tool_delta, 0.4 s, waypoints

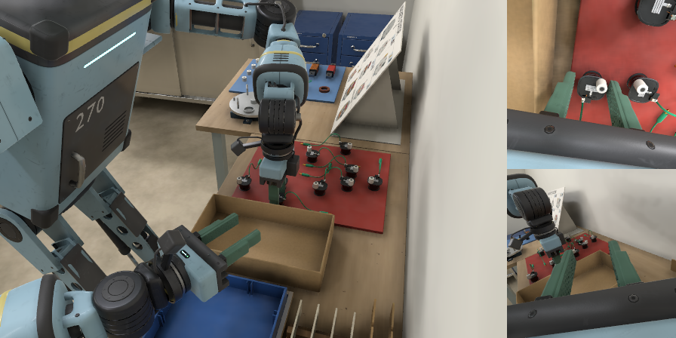R -36 487 496, 74 0 67, 67 0 -74, 43. L 31 636 750, 0 100 0, 31 0 95, 41. Base. Camera 667, -2 60 80, 100 4 0

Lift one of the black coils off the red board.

R501499499501500500500 L500500499500500500460 B500500500
